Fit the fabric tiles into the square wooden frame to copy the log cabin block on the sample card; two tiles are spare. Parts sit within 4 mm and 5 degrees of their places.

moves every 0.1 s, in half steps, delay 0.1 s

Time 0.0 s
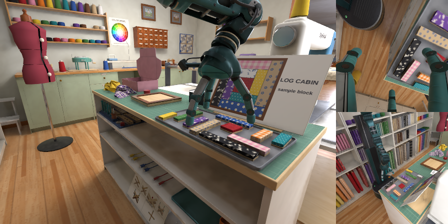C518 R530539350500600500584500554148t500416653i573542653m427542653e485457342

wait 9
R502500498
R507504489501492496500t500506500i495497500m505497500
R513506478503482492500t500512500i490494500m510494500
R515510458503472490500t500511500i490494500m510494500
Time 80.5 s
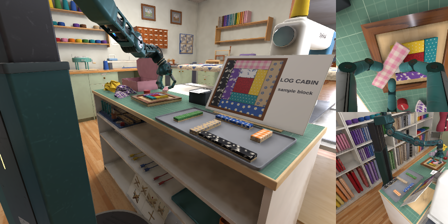C518 R494553518500600499400500504038t500470637i523513636m477513636e458487457

R501514510502432500500i499497499m501496499
R499514504502440500500i499497499m501496499
R498514502500450500500i499497499m501496499
R498512502500462500500i499497499m501496499
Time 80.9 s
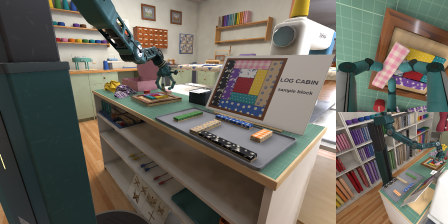C518 R494556520501600500409500458038t500470637i523513636m477513636e458497451

R500508502502476500500i499497499m501496499
R500506500502486502500i499497499m501496498
R500502500i499497499m501496498
Ri499497499m501496498
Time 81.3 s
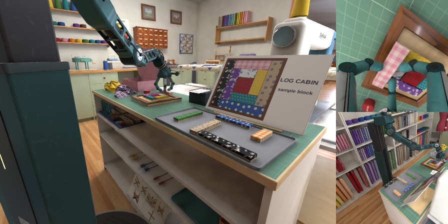C518 R494558520500600500417500444038t500470637i523513636m477513636e458501448

Ri499497499m501496499
Ri499497499m501496499
Ri499497499m501496499
Ri499497499m501496499
Ri499497499m501496499
Ri499497499m501496499
R500500500i499497499m501496499
Ri499497499m501496499
Ri499497499m501496499
R500500500498500498500i499497499m501496499
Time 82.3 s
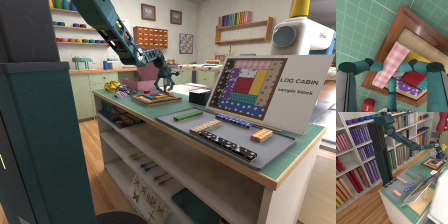C518 R494558520500600500417500444038t500470637i523513636m477513636e458501448

R500502500i499497499m501496499
R498506500498498498500i499497499m501496499
R500508500i499497499m501496499
R498508498i499497499m501496499
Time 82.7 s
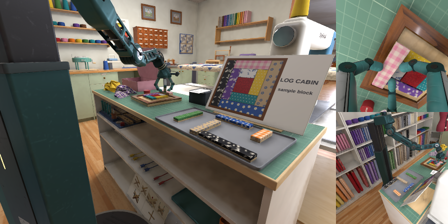C518 R494559520501600499418500443038t500470637i523513636m477513636e458500448

R498506498i499497499m501496499
R496508497i499497498m501496498
R496508497i499497499m501496498
R498506498i499497499m501496498
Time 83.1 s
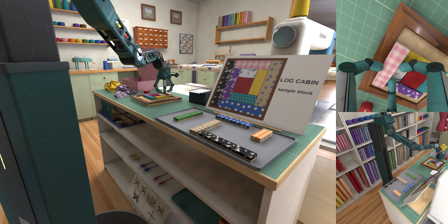C518 R493561520501600499418500443038t500470637i523513636m477513636e458501448

R500504500i499497499m501496499
R500504500i499496499m501496499
Ri499496499m501496499
Ri499496499m501496499
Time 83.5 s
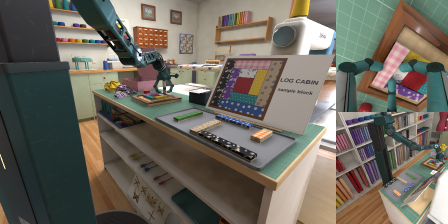C518 R493561520501600499418500443038t500470637i523513636m477513636e458501448

Ri499496499m501496499
Rt500505497i499497499m501497499
Rt500502499i500499500m500499500
R500498500t500499500i501500500m499500500
Rt500498500i501501500m499501500
Rt500497500i502501500m498501500
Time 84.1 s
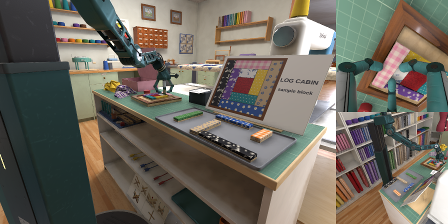C518 R493561520501600499418500443039t500470637i523513636m477513636e458501448

Ri504503500m496502500
Rt500499500m496502500
hold
hold
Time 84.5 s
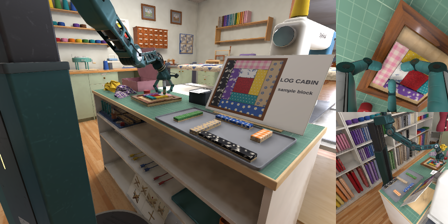C518 R493561520501600499418500443046t500467637i526515636m474515636e458501448

hold
R500498498t500501500
R501484494500502500500
R503470488500504500500
R508464467500510500500
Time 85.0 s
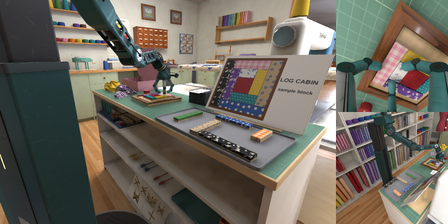C518 R493560519501600499417500444047t500468637i528516636m472516636e457502447

R513466438500520500500
R521474407500530500500
R528482384500536500500
R533492373498540500500
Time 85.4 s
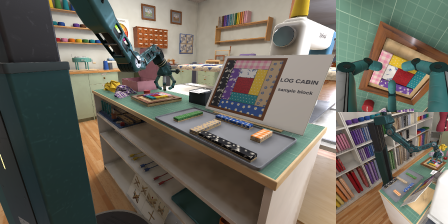C518 R496553508501600500411501455047t500468637i528516636m472516636e457510440

R535498373498540502500
R535500373498542502500
R537502373498542500500
R539500374498542500500
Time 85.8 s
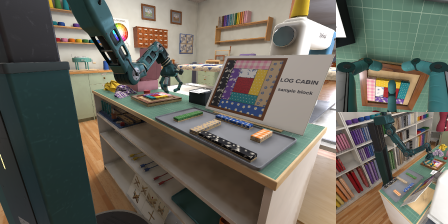C518 R502552482501600500402501482047t500468637i528516636m472516636e457521425

R541500374498542500500
R541500374498542500500
R541502374498542500500
R541502374498544500500
